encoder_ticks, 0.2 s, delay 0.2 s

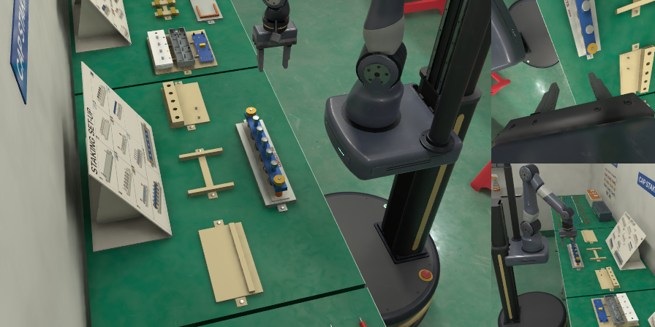R joints 34 9 116 1 54 -125, 299 -161 1003, 2 0 -100, 100 0 2, 60. Torso joints 526. Base. Camera 698 1082 1925, -18 -68 -71, -97 25 0
2440,2152,3371,2055,2658,629,60,526,0,0,2048

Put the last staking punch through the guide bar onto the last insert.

2666,2164,3359,2049,2658,407,60,526,0,0,2048
